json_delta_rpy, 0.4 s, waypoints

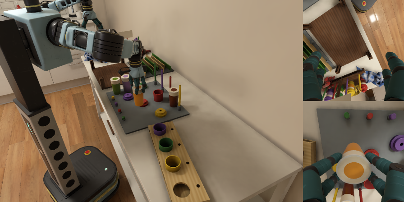R 306 -358 166, 0 1 -100, 38 93 1, 40, tips 19 -27 130, 19 29 131, -19 29 131, -19 -28 131. L 443 199 347, 4 3 -100, -62 78 0, 112, tips 19 66 131, 19 -66 131, -19 -66 131, -19 66 131. Base. Camera -314 -1065 707, 59 59 -55, 68 -73 -5

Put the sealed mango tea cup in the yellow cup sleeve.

{"right": {"position": {"x": -35.9, "y": -155.7, "z": 32.6}, "rotation": {"roll": -0.2, "pitch": 0.0, "yaw": -0.1}, "grip": 0.22, "thumb": {"thumb_x": -0.5, "thumb_y": 15.2, "thumb_z": -4.2}, "index": {"index_x": 0.0, "index_y": -24.2, "index_z": -7.8}, "middle": {"middle_x": 0.0, "middle_y": -25.1, "middle_z": -8.0}, "ring": {"ring_x": 0.0, "ring_y": 24.5, "ring_z": -8.5}}, "left": {"position": {"x": 0.0, "y": 0.1, "z": 0.2}}}
